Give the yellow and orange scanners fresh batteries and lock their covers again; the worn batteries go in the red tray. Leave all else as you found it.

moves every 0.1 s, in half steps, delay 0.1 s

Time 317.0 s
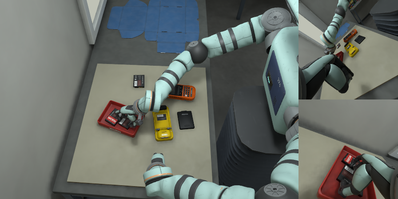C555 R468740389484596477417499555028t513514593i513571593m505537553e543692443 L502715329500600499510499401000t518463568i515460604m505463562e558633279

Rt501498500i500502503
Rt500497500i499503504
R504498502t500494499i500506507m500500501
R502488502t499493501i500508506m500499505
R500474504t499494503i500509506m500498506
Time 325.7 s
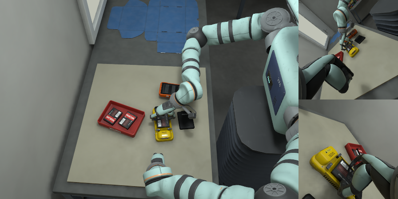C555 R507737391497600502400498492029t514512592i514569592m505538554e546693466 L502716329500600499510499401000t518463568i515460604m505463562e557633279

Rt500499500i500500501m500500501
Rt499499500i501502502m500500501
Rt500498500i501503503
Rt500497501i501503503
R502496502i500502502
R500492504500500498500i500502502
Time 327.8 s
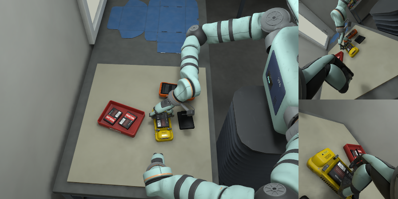C555 R506735392499600500400499492023t513515590i514563591m505537562e546691467 L502716329500600499510499401000t518463568i515460604m505463562e557633279

R502504502t500498500i499502501m500500501
R502510502
R504510502i499504501
R504510502i500502500
R502508502
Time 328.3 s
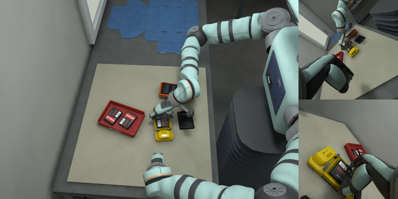C555 R506737392499600500400499492022t513516590i513563591m505537562e546693467 L502716329500600499510499401000t518463568i515460604m505463562e557633279

R502508502
R502510502
R502512502
Rt500499501i499501502
hold
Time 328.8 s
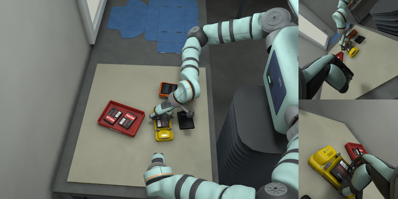C555 R506738392499600500400499492022t513516589i514564590m505537562e547693467 L502715329500600499510499401000t518463568i515460604m505463562e557633279

R502504502
R502496502t499496502i499504502
R502486502t499495502i499505502
R502476502t500495501i499506502
R504462500t500494502i499507503
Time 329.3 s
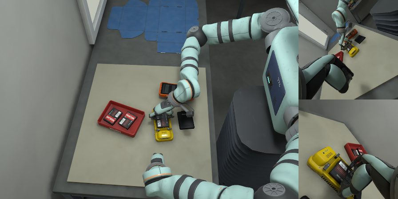C555 R506736392499600500400499492028t513512591i513567592m505537562e546693467 L501716329500600499510499401000t518463568i515460604m505463562e557633279

R504458500t500495503
R504472502i500503501
hold
hold
hold
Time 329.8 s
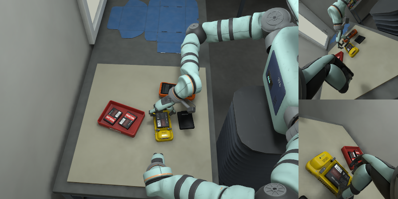C555 R506730392499600500400499492036t513506594i512573595m505537562e545689468 L502716329500600499510499401000t518463568i515460604m505463562e557633279

R544490504t500497503i500503504 L512502534516500502500e500524488
R588484506500502500500t500496505i500504506 L522508564530502504500e498546480
R606490506 L526508574534502504500
R604500506502502498500t500498502 L524508576536502504500
R576516504 L524510576536502504500
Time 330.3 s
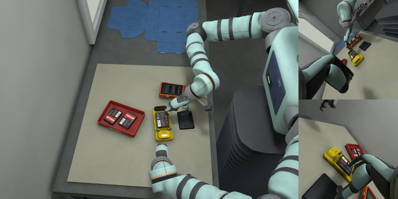C555 R524729393499600500400499493042t512502599i512577600m505537562e546690469 L505718342498598520509520402000t518463568i515460604m505463562e557640276

R544526504 L522510570534502504500
R522518502 L514506544522500502500
hold
R504498502
hold
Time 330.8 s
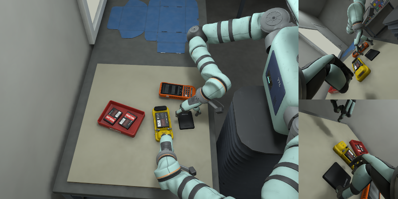C555 R532733393500600501400500493043t513502599i512577601m505537562e547693469 L509720354496592538508538408000t518463568i515460604m505463562e555650274

hold
hold
R498520502
R494538504498500500500
R496536504
R500526502
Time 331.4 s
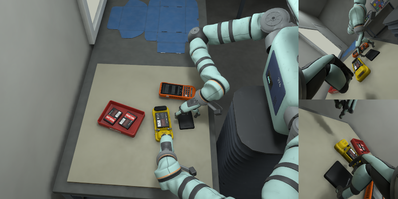C555 R531737393500600500400500493043t513501599i512577601m505537562e548696469 L509720354496592539508539408000t518463568i515460604m505463562e556650274

R502514502
R502506502
R502504500
hold
R502504502
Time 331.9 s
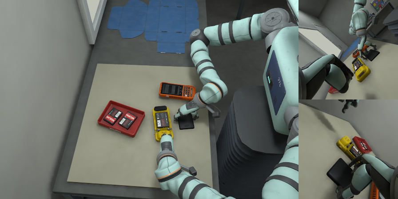C555 R531742393500600500400500493043t512501599i512577600m505537562e550698470 L509719354496592539508539408000t518463568i515460604m505463562e556650274

Rt501505494i501495493
Rt501511491i501489491
Rt501511494i501490494
Rt499503503i500495503m500500499
Rt499502505i501494505m500500498
